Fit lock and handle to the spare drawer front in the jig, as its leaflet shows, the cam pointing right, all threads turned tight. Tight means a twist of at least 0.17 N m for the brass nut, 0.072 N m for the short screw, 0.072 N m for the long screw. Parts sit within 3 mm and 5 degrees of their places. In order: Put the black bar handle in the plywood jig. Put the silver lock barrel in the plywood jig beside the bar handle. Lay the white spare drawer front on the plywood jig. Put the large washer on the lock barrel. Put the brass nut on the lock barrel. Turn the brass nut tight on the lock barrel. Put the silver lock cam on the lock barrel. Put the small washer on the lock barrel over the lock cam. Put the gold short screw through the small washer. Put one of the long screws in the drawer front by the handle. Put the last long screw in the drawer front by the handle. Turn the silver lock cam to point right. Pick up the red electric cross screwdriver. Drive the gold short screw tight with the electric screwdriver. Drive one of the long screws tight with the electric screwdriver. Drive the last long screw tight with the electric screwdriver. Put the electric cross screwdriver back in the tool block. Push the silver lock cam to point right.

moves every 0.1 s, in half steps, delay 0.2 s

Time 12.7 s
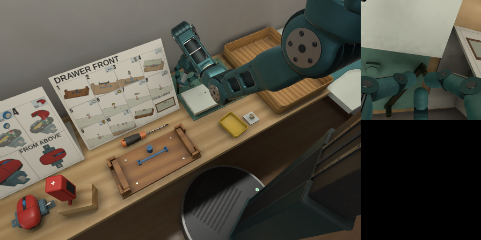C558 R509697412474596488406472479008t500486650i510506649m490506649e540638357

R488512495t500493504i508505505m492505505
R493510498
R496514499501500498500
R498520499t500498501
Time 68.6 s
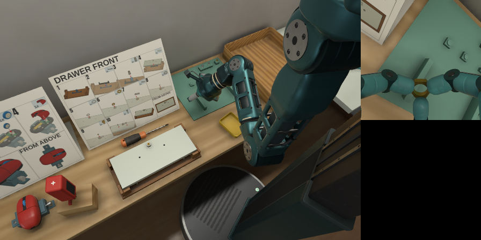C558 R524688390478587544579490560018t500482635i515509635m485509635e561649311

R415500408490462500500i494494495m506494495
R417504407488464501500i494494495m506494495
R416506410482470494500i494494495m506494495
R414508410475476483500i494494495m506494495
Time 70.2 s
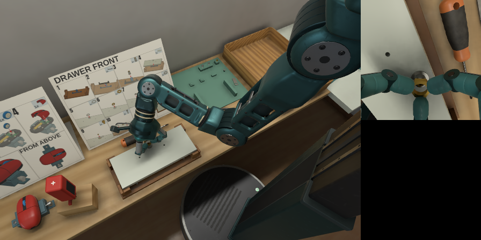C558 R477693339500600500538499593018t500482635i515508635m485509635e543647328

R502512501i494493495m506493495
R500512502t500506496i494493495m505493495
R500510500i494493495m505493495
Ri494493495m505493495
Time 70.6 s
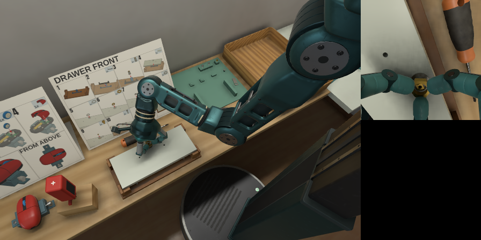C558 R478695339502600498538501593018t500483635i515508635m485509635e542647329

Ri494493495m505493495
Ri494493495m505493495
Ri495493495m505493495
Rt500505497i496495496m504495496
Rt500502499i498498499m501498499
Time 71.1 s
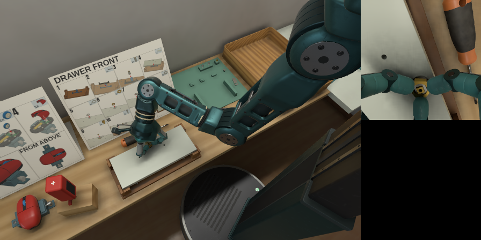C558 R478696339502600498538501593018t500482635i515509635m485509635e542647328

Rt500499500i501500500m499500500
Rt500498500i501501500m499501500
Rt500497500i502501500m498501500
R500502500t500497500i503502500m497502500
Rt500497500i503502500m497502500
R500500500t500497501i503502501m497502501
Ri503502501
Rm498501501
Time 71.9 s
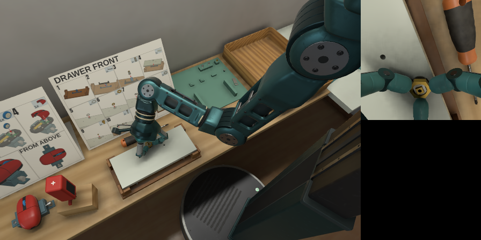C558 R478697339502600498538501593025t500479635i518510635m482510635e542647328

R499500496
R490498478502500501500
R489498464503500505500
R518500491
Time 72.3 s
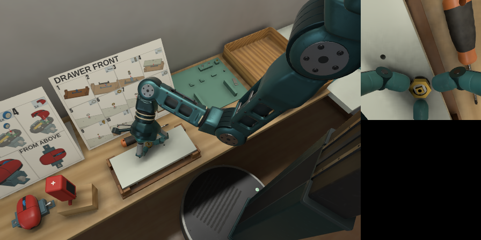C558 R478697339502600498538501593030t500477636i520512636m480512636e542647328

R545500534
R511502553
R458500537i497498499
R450500488502502501500
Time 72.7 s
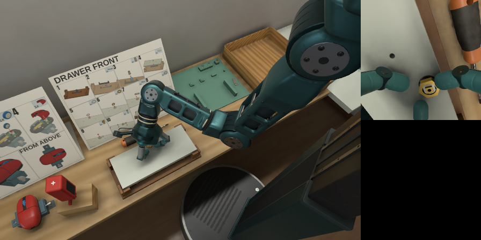C558 R479697336499600500538500593032t500477636i523513637m480512636e546648327

R487502446502502500500
R535502467t500501500
R554498520m503498499
R513500546i499500500
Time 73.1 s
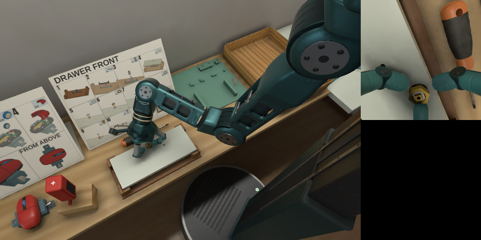C558 R475697337500600500538500592033t500476636i520512636m477513637e543647327

R455502536
R448502490502502500500t500501500
R485504448
R533502467
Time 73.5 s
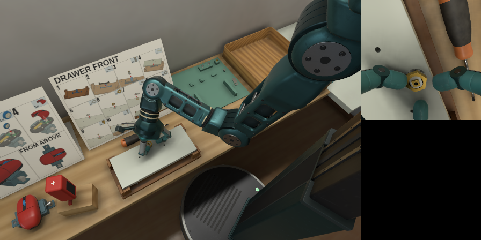C558 R480697340500600499538501593033t500473638i521512637m479512636e543647329

R554498518
R511498545
R455502536
R448502488500502500500
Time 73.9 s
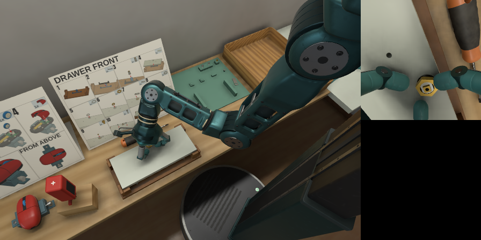C558 R481697338500600500539500592032t500476637i522513637m479512637e547648326

R485504446
R535500467
R556498517
R511500545
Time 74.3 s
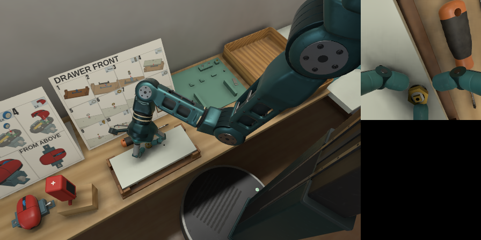C558 R475697339501600500539500592033t500476637i521512637m477513637e542647328

R453502536
R448500488502502500500
R485504446
R535502465
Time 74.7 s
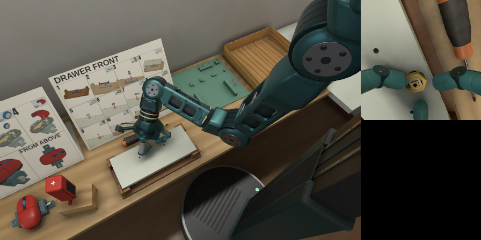C558 R478697341500600499539501592033t500473638i521512637m479512636e542647329

R555498515
R513498544
R456502538
R448502490
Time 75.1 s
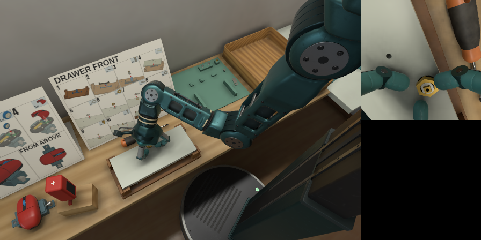C558 R481697338500600500540500592033t500476637i523513637m479512637e547648326

R483502447500502500500t500504498
R535500465t500501499
R555498515
R513500544
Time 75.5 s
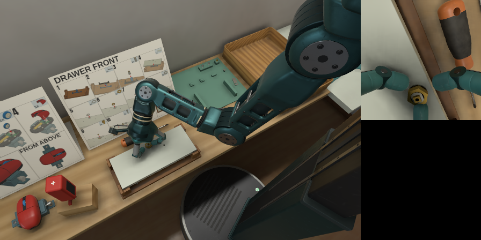C558 R475698337501600500540500592033t500476637i521512637m476514637e543647327

R455502536
R446502491
R483504447
R535502465500502500500
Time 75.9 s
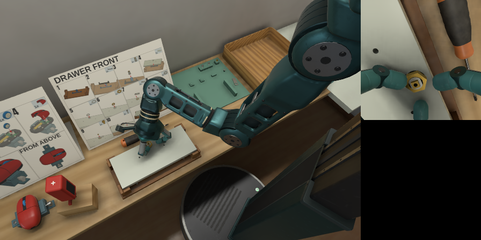C558 R478697341499600499540501592033t500473637i521512637m479512636e543647329

R555498515
R513498544
R455502536
R446502491t500501500
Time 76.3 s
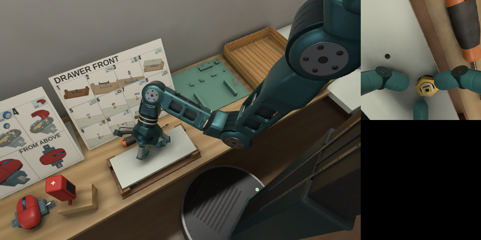C558 R481697338500600500541500591033t500476636i523513637m479512637e547648326

R481504447t500504499
R511500462t500501500
R520500505
R512498524
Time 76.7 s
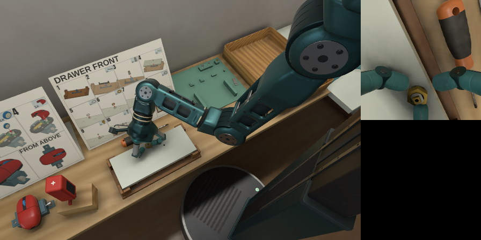C558 R475698337501600500541500591033t500476636i521512637m476514637e543647328

R503500514
hold
hold
hold
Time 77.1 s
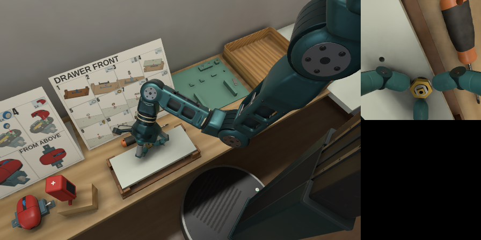C558 R478698339500600500541500591031t500476636i521512637m479512636e544648327

R501500498
hold
R500502500
R500500498
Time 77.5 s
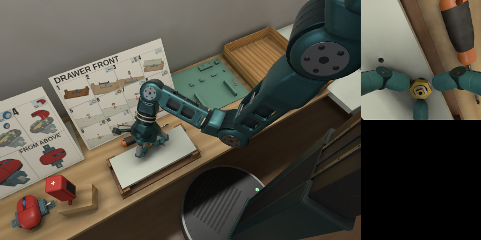C558 R478698339500600500541500591031t500476637i521512637m479512636e544648327

hold
hold
hold
R490500478
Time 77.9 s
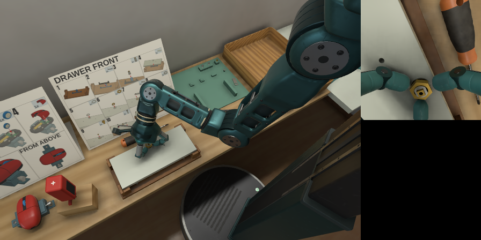C558 R478698338500600500541500591031t500476637i521512637m479512636e544648327

R487498464
R518498491
R547500532
R514502550
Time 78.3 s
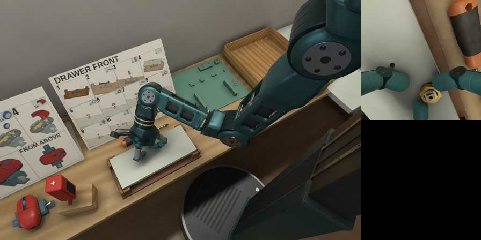C558 R476698334500600500541500591031t500476637i521512637m479512636e544648326

R460502539
R454498489
R486502444
R532502463
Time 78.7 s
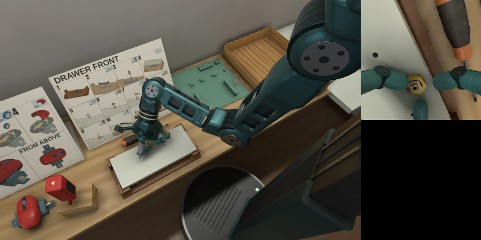C558 R477697341500600500541501591032t500474637i521512637m480512636e543647329

R556500517
R516500548
R460502539
R452500489
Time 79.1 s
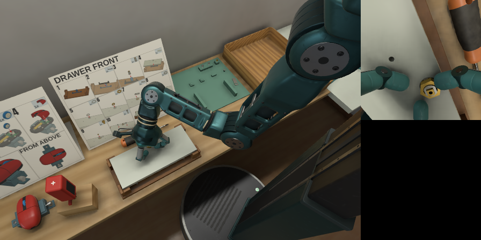C558 R480697337500600500541500591033t500476637i523514638m479512637e547648326

R486502444
R534500463
R555500515
R515500546
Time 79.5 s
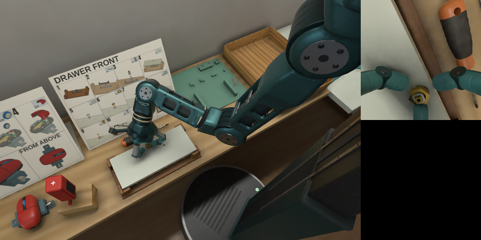C558 R475698337501600500541500591034t500476637i521512637m476514638e543647327

R460502539
R452500489
R488504443
R534502463
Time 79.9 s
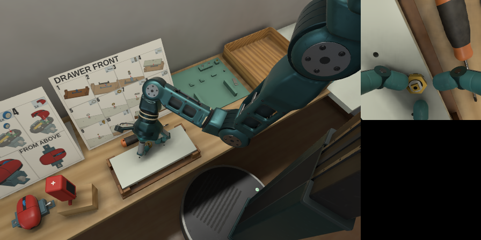C558 R477697341500600500541501591032t500475637i521512637m479512636e543647329

R555500515
R515500546
R460502539
R452500489
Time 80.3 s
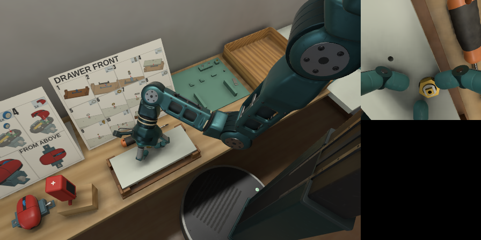C558 R480697337500600500541500591034t500476637i524514638m479512637e547648326

R488502443
R536502460
R555500513
R515500546
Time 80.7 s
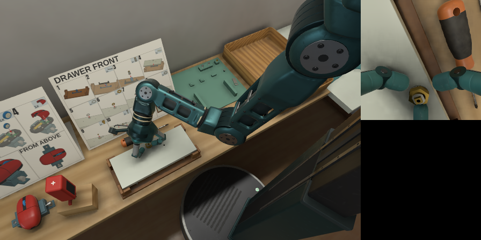C558 R475698339501600500541500591034t500476637i521512637m476514638e543647327

R460502539
R454500489
R488502443t500502499
R534500463
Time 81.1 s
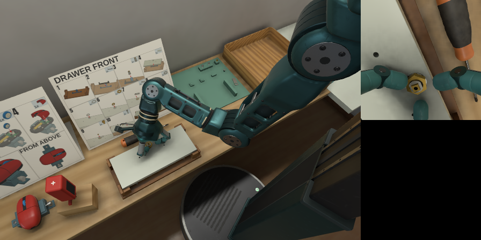C558 R479698340500600499541501591033t500474638i521512637m479512636e543647329

R555500513
R515500546
R462504538
R452500489
